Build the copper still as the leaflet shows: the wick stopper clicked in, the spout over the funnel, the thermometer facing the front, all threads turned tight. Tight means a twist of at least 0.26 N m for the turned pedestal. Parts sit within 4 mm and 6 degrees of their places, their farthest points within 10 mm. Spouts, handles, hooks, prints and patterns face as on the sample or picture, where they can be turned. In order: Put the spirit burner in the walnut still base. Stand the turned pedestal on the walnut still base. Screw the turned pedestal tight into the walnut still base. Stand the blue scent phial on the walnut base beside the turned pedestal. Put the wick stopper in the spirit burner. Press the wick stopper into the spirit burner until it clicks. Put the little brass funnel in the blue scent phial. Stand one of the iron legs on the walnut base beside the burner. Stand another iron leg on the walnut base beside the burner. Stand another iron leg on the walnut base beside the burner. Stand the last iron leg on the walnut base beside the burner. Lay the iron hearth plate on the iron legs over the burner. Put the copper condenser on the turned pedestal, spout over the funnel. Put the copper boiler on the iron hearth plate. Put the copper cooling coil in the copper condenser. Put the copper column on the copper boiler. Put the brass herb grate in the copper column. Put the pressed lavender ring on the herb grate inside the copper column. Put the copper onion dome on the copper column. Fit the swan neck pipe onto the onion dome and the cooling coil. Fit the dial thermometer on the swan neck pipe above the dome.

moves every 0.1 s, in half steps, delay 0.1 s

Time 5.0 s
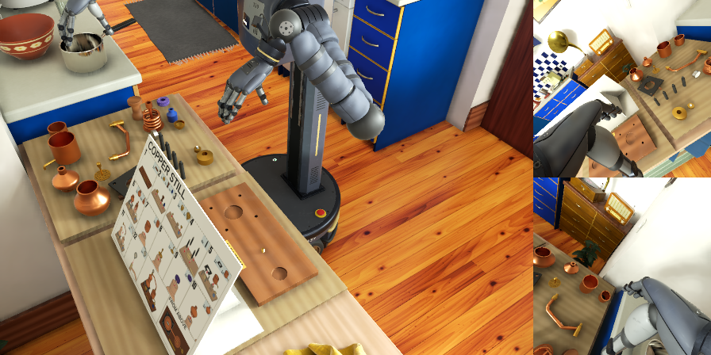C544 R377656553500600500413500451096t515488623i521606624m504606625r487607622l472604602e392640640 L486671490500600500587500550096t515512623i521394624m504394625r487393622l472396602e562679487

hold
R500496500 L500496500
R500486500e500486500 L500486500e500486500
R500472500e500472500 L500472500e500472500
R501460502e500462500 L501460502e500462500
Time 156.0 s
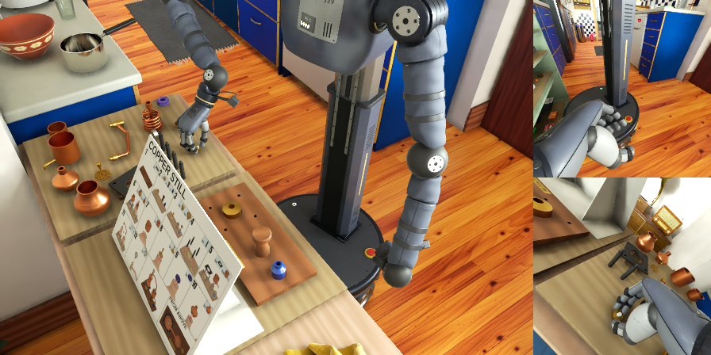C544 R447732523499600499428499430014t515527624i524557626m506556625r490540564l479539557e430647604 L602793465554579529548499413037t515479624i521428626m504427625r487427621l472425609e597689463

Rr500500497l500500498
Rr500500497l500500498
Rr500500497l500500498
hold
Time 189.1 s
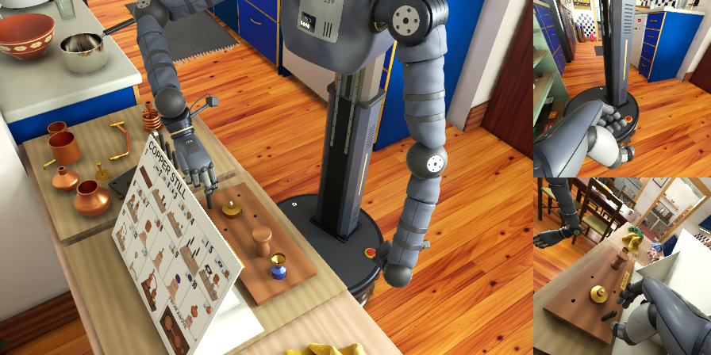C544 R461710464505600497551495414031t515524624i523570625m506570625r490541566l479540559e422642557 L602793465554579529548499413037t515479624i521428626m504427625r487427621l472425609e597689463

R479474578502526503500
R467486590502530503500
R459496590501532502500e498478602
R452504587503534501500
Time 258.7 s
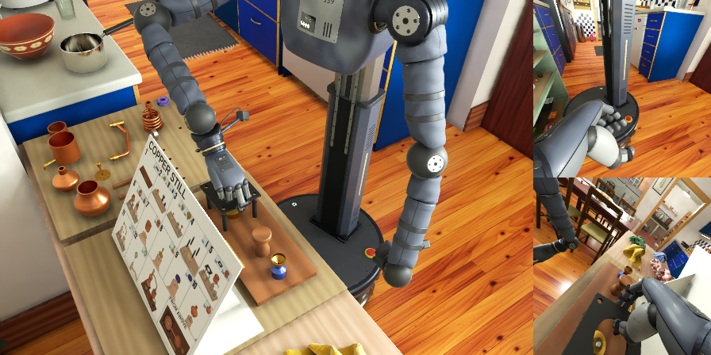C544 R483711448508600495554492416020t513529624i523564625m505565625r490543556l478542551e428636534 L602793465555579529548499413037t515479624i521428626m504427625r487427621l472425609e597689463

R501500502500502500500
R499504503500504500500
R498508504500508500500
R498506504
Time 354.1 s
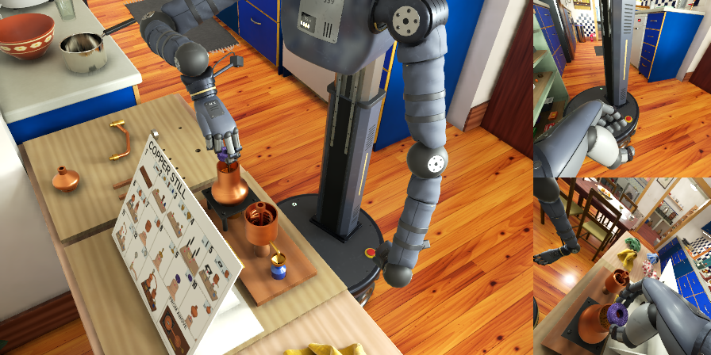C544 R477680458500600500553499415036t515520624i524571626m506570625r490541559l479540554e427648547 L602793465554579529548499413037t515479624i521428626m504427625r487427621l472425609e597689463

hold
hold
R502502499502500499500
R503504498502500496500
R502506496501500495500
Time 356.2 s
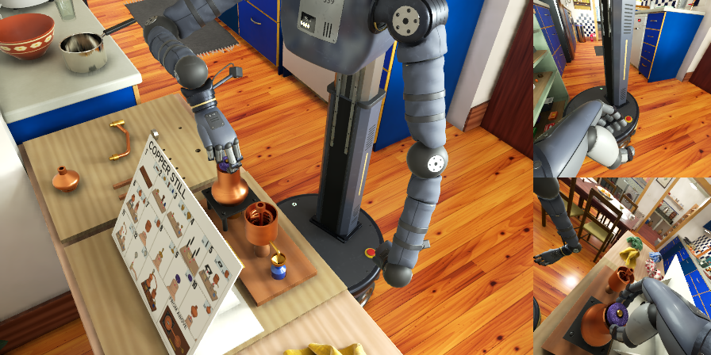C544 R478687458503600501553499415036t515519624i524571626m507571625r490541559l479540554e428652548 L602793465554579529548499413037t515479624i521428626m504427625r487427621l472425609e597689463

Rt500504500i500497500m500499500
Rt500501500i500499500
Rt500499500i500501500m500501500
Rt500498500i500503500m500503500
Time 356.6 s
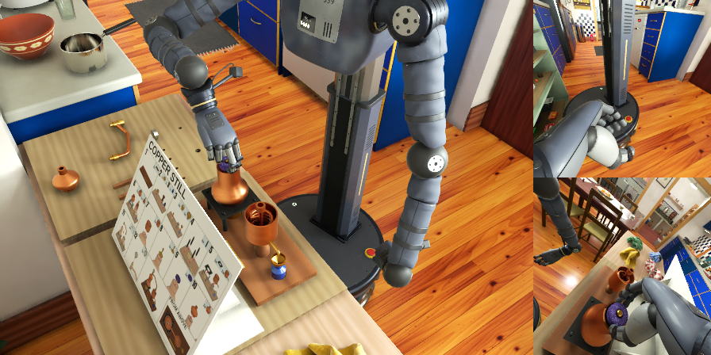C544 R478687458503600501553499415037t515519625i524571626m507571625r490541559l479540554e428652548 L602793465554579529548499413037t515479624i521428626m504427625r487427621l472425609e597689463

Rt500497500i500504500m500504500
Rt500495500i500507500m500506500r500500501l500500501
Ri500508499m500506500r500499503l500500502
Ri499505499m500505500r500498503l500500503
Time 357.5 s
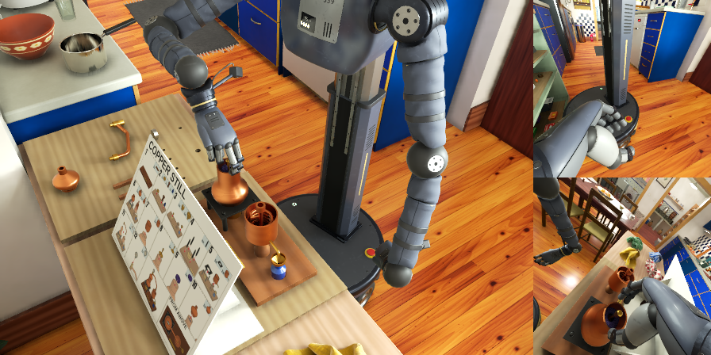C544 R478687458503600501553499415052t515513625i523581625m507580625r490539564l478540558e428652548 L602793465554579529548499413037t515479624i521428626m504427625r487427621l472425609e597689463

hold
R500492500r500501501l501499501
R500472500
R497456507500502500500
R488454519500508500500
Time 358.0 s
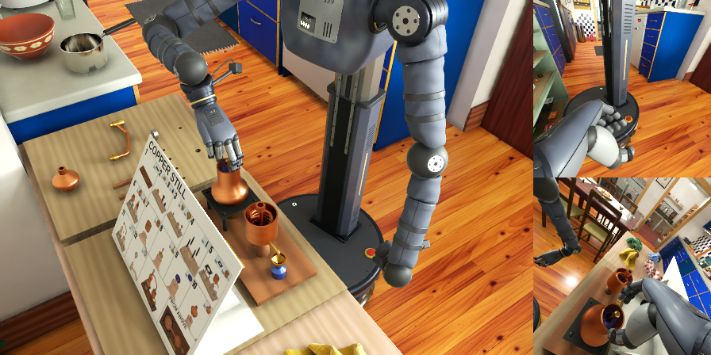C544 R477683458503600501553499415052t515513625i523581625m507580625r490540566l479539559e428651547 L602793465554579529548499413037t515479624i521428626m504427625r487427621l472425609e597689463

R471460534500514500500
R448470553500522500500
R428482562500528500500
R415496560500532500500
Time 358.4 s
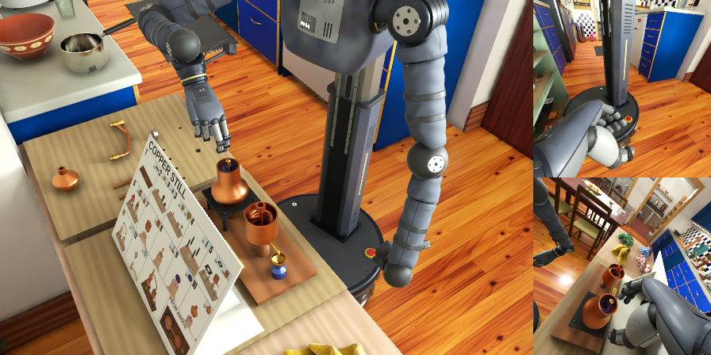C544 R469675466503600500541499409052t515513625i523581625m507580625r490540566l479539559e424646555 L602793465554579529548499413037t515479624i521428626m504427625r487427621l472425609e597689463

R409504550500534500500
R406510542501534502500e491482582
R405514536501534502500e495478573
R403518533501534502500
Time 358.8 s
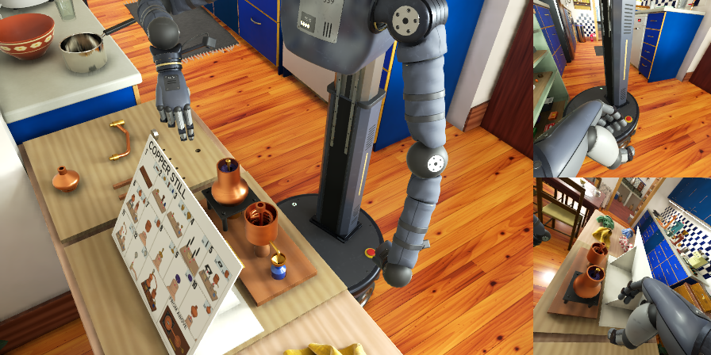C544 R449676477503600500517499401052t515513625i523581625m507580625r490540566l479539559e421643574 L602793465554579529549499413037t515479624i521428626m504427625r487427621l472425609e597689463

R401522529501534502500
R401524525500536500500
R402526519500536500500
R402528515501534502500
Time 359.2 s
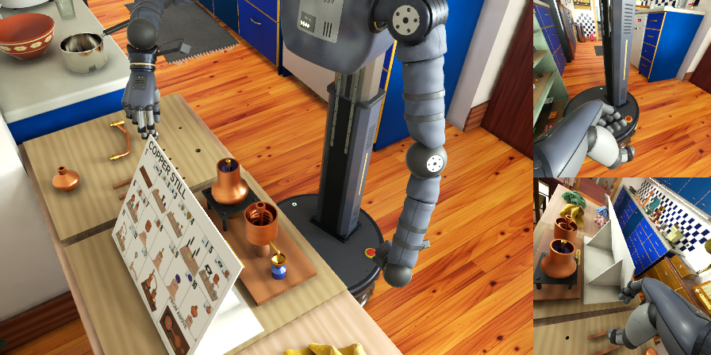C544 R427681483502600499490499400052t515513625i523581625m507580625r490540566l479539559e421641586 L602793465554579529548499413037t515479624i521428626m504427625r487427621l472425609e597689463

R402532512501534502500
R401534510501534502500
R402536508499532503500
R403536505499532503500
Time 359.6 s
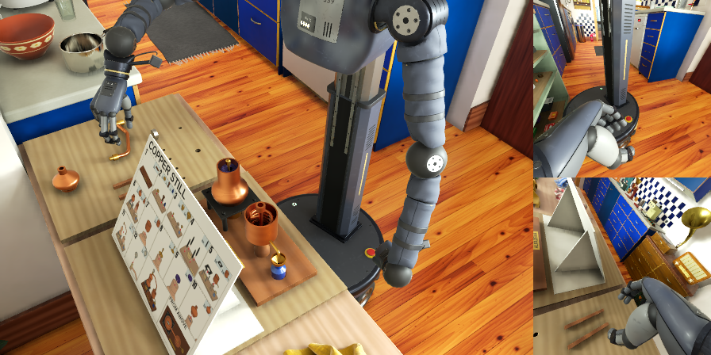C544 R406688486502600499465500406052t515513625i523581625m507580625r490540566l479539559e422641589 L602793465554579529548499413037t515479624i521428626m504427625r487427621l472425609e597689463

R404538504501530502500
R405540501501528502500
R406542498501526502500
R408544495499524503500
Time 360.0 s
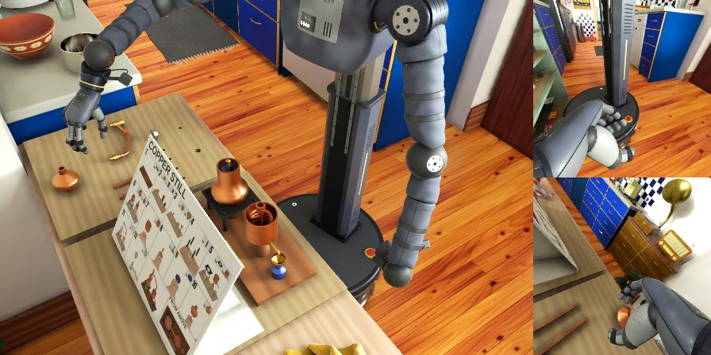C544 R384697487501600500445500416052t515513625i523581625m507580625r490540566l479539559e422644584 L602793465554579529548499413037t515479624i521428626m504427625r487427621l472425609e597689463

R414546493499522503500e499510452
R426544493501520502500e501512448
R438538493501516502500e504512449
R451534492499512503500
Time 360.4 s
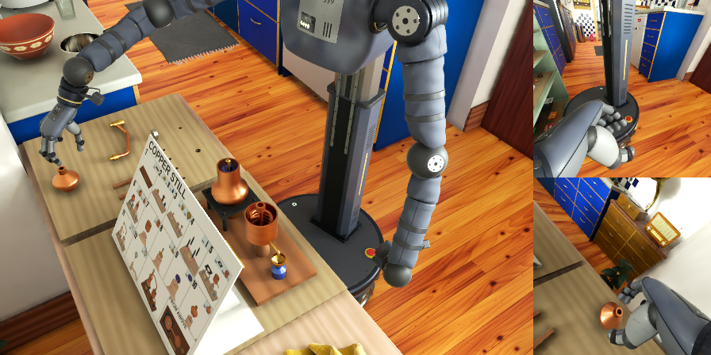C544 R367707486501600500433501426052t515513625i523581625m507580625r490540566l479539559e422647574 L602793465554579529548499413037t515479624i521428626m504427625r487427621l472425609e597689463

R464526494499508503500
R484514496
hold
R500500500500500500500
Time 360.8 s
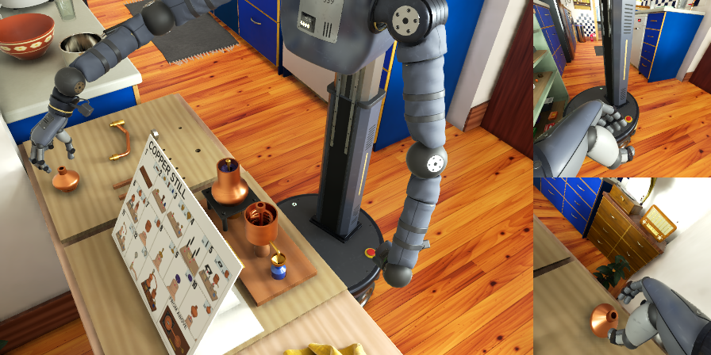C544 R360712485500600500429500429052t515513625i523581625m507580625r490540566l479539559e423649566 L602793465555579529548499413037t515479624i521428626m504427625r487427621l472425609e597689463

hold
hold
hold
R500516500t500501499i500498500m500499500
R499532503t500505499i500495500m500495500
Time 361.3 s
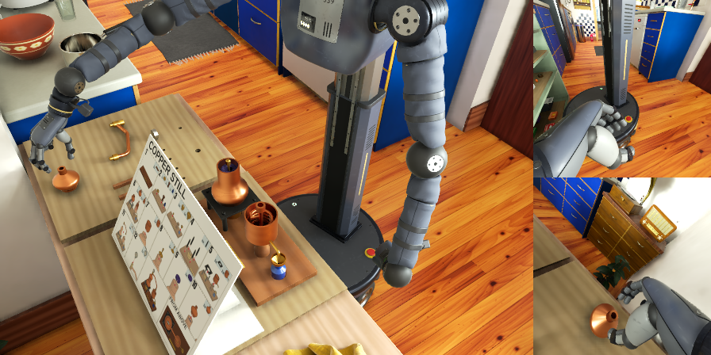C544 R360712485500600500429500429052t515513625i523581625m507580625r490540566l479539559e424649566 L602793465554579529548499413037t515479624i521428626m504427625r487427621l472425609e597689463

R501536502t500505500
R500528500t500504500i500495500m500496500
R500518500t500504500i500495500m500496500
Rt500501500i501500500m500500501
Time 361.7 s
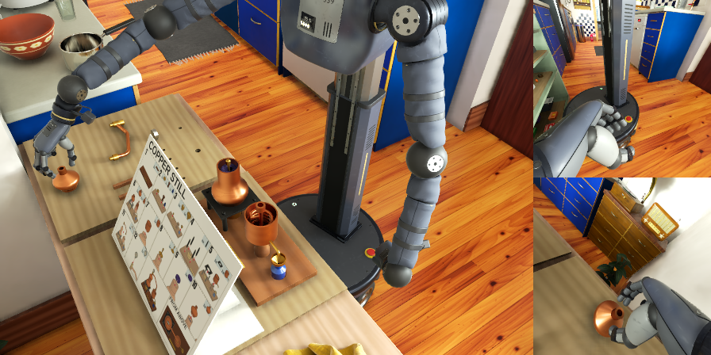C544 R360718485500600500429500429043t515518624i523575625m507575625r490540566l479539559e425652564 L602793465554579529548499413037t515479624i521428626m504427625r487427621l472425609e597689463

Rt500504500i500499500m500498500r500500499l500500499
Rt500502500i500499500r499500500l500500501
Rt500503500i500497500m500497500l500500501
Rt500504500i500495500m500495500r500500501
Rt500504500i500495500
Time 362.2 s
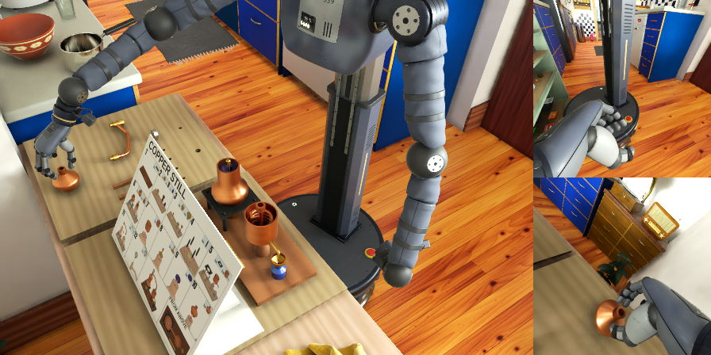C544 R360719485500600500429500429036t515521624i524572625m507572625r490540566l479539560e425652563 L602793465554579529548499413037t515479624i521428626m504427625r487427621l472425609e597689463

Rt500504500i500495500m500495500
Rt500504500i500495500m500495500
Rt500504500i500495500m500495500
Rt500504500i500495500m500495500
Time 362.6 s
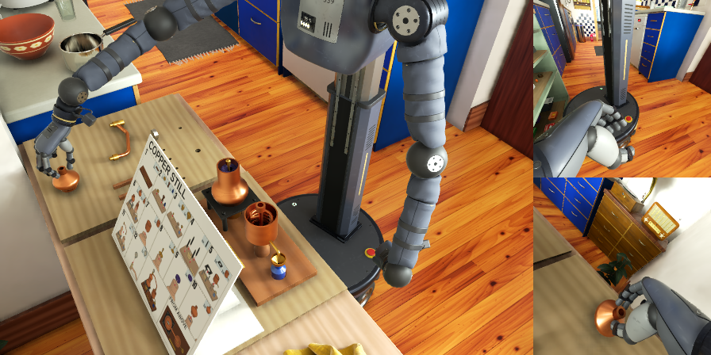C544 R360719485500600500429500429025t515526624i524566625m507566625r490540566l479539560e425652563 L602793465554579529548499413037t515479624i521428626m504427625r487427621l472425609e597689463

Rt500504500i500495500m500495500
Rt500504500i500495500m500495500
Rt500499500i500499500m500497500
Rt500509497i499496498m499497498r500500499l500500499
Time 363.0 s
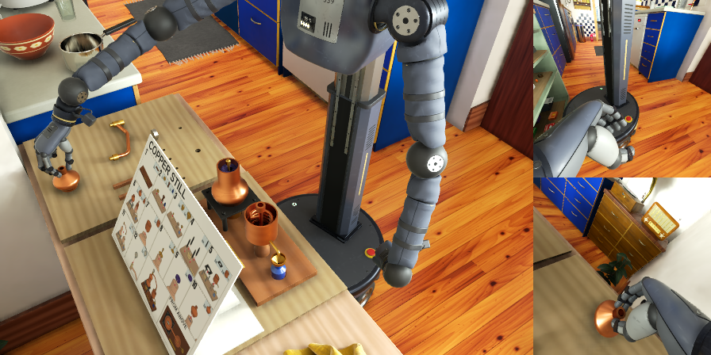C544 R360719485500600500429500429016t515529625i524561626m507561626r490540566l479539560e425652563 L602793465554579529548499413037t515479624i521428626m504427625r487427621l472425609e597689463

Rt501519494i498492497m499493496r500500497l500500497
Rt502525491i498489496m499490495l501500497
Rr500500497
Ri498488496r500500497l501501497
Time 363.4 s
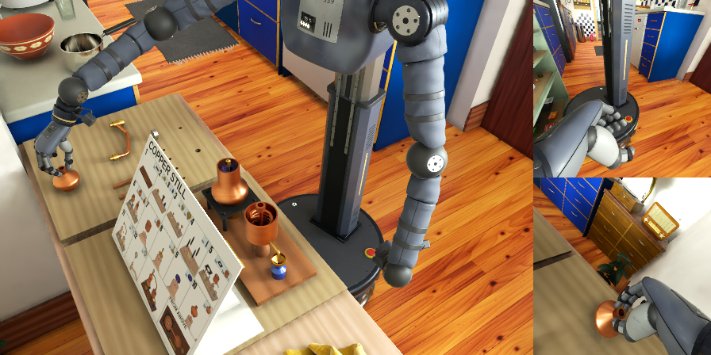C544 R360719485500600500429500429013t515531624i523560625m506560625r490540564l479539558e425652563 L602793465554579529548499413037t515479624i521428626m504427625r487427621l472425609e597689463

Rm500489495r500500497
R500498500r500500497l500500498
R504482502r500500497l500500498
R511464503
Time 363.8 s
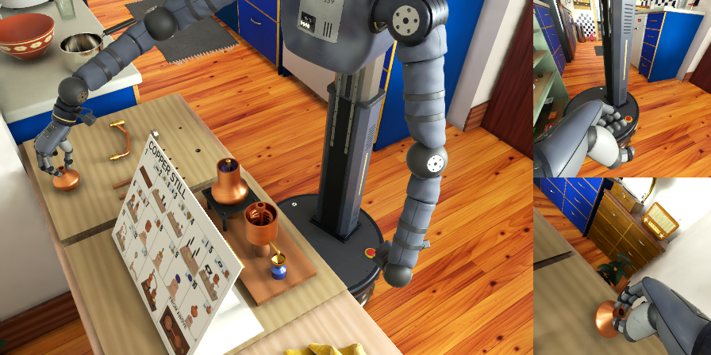C544 R360719485500600500429500429013t515532624i524560625m506560625r490540560l479540555e425652563 L602793465554579529548499413037t515479624i521428626m504427625r487427621l472425609e597689463

R537450508501496502500t503522492r500501498l500501498
R566444512500494500500
R584444512500494500500
R591444508500492500500r499501499l500501499
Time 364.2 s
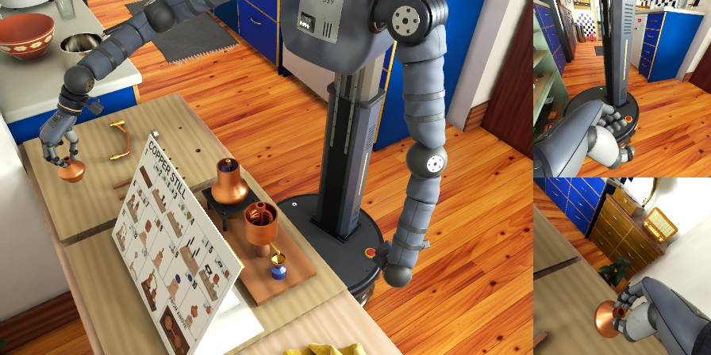C544 R368710486500600500431500428013t515532624i524560625m506559625r490541558l479541552e423649573 L602793465555579529548499413037t515479624i521428626m504427625r487427621l472425609e597689463

R594444504500490500500e495476550
R594442502501492497500
R597442498501492497500i498487495r500501499l500500499
R596442496500490500500
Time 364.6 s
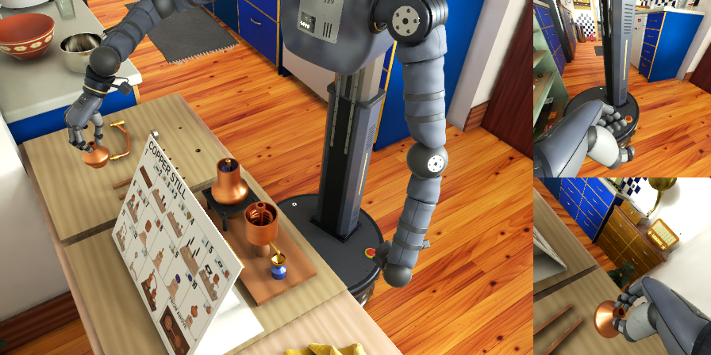C544 R388698487499600500435499424013t515532624i524560625m506559625r490541557l478542552e423645585 L602793465554579529548499413037t515479624i521428626m504427625r487427621l472425609e597689463

R596442493500490500500
R594442490501492497500
R594442486501492497500
R594442481502492499500
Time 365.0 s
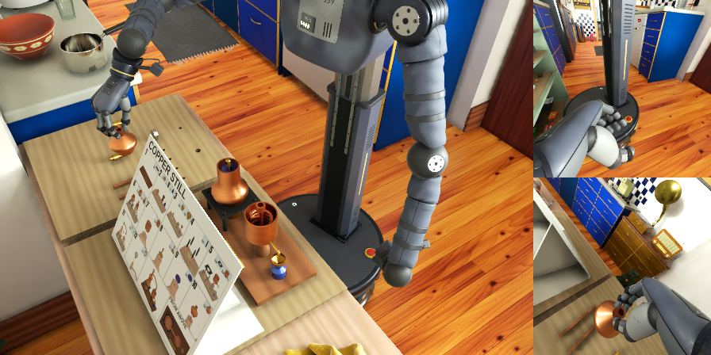C544 R409685486499600500440499420013t515532624i524560625m506559625r490542556l478542551e422643587 L602793465555579529548499413037t515479624i521428626m504427625r487427621l472425609e597689463

R594444481502492499500
R593444479500492500500e493494453
R593446477500492500500e493494441
R593450472500492500500e496498428
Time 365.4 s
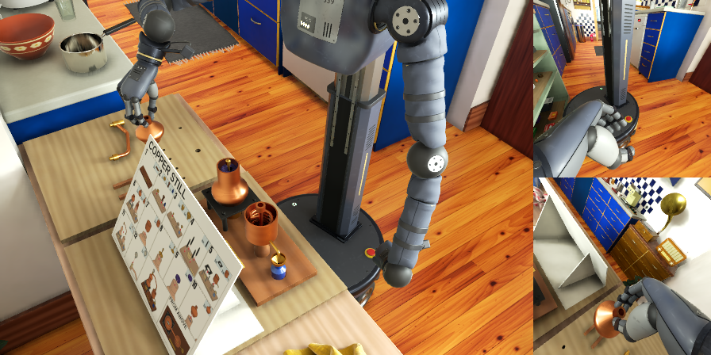C544 R429673482499600500445499417013t515532624i524560625m506559625r490542556l478542551e421642579 L602793465555579529549499413037t515479624i521428626m504427625r487427621l472425609e597689463

R595454468502494499500e501500416
R595458464502494499500e506496405
R596464458501494497500
R597474456499494498500
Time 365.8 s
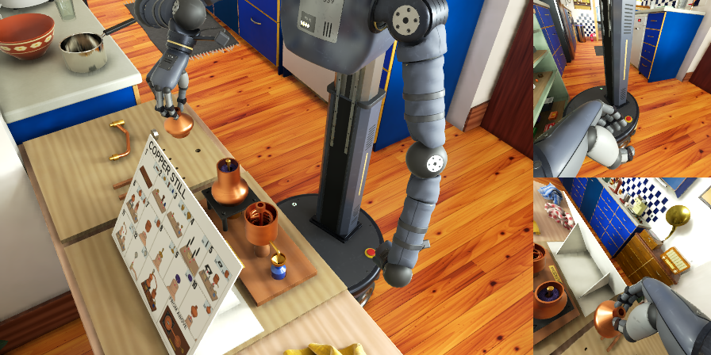C544 R450663476499600500449500414013t515532624i524560625m506559625r490542556l478542551e421642561 L602793465554579529549499413037t515479624i521428626m504427625r487427621l472425609e597689463

R592490452500496500500
R584508450500496500500
R567528453
R548542459500498500500
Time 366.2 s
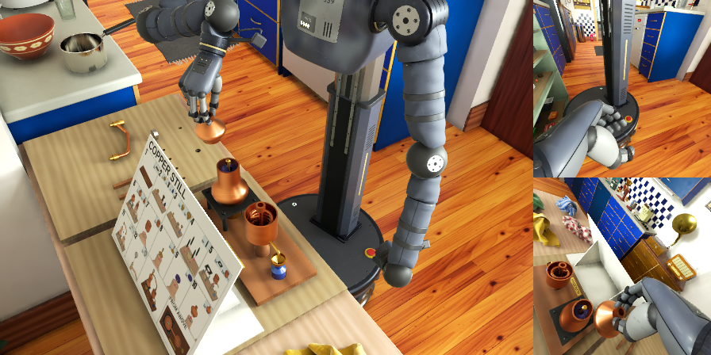C544 R470661465500600500452500412013t515532624i524560625m506559625r490542556l478542551e428643540 L602793465554579529548499413037t515479624i521428626m504427625r487427621l472425609e597689463

R529546471500498500500t504522492i497486495m499493497r500501499
R516540484e509512492
R505524492499498498500i496484493m500498499e501506502
hold
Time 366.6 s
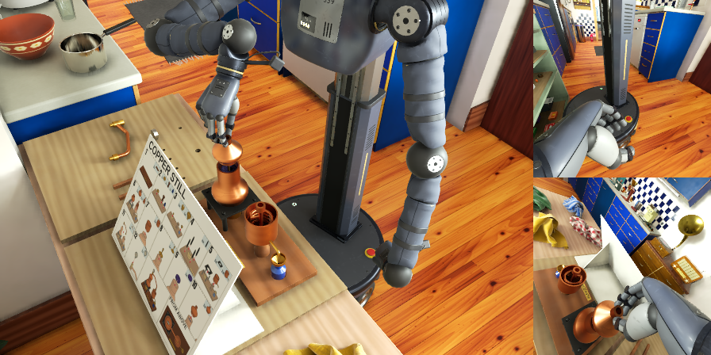C544 R477670458500600501453500412010t515533623i524562626m505554623r490543556l478542551e433647533 L602793465554579529548499413037t515479624i521428626m504427625r487427621l472425609e597689463

hold
hold
R501500502498500501500i498482494m500499500
R498502504494500501500
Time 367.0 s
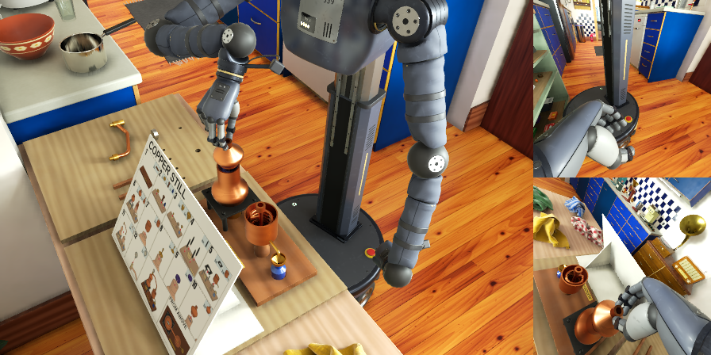C544 R477671458500600500454500411010t516533623i523563625m506554623r490543556l478542551e433647534 L602793465555579529548499413037t515479624i521428626m504427625r487427621l472425609e598689463

R495504508490500499500
R495506510490500499500
R497504507493500500500
R499506503
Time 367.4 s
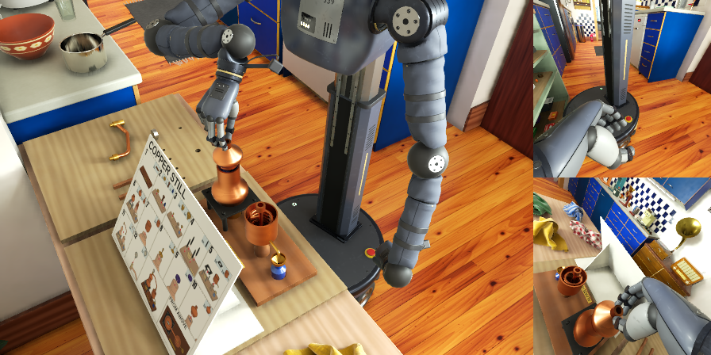C544 R477672459500600494454495411010t515534623i524563626m506555623r490543556l478542551e431649537 L602793465554579529548499413037t515479624i521428626m504427625r487427621l472425609e598689463

R502508499
R502510499t503520493i497481493
R500510500
R498510501
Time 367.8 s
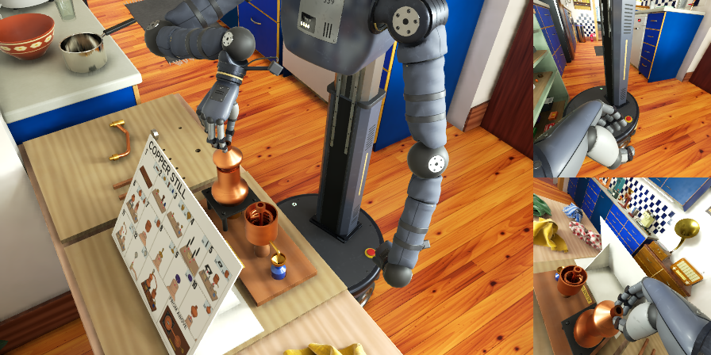C544 R477674459500600493454494412010t515534623i524563626m506555623r490543556l478542551e431650538 L602793465554579529548499413037t515479624i521428626m504427625r487427621l472425609e598689463

R498510501
R500512500
R500512500
R498512501
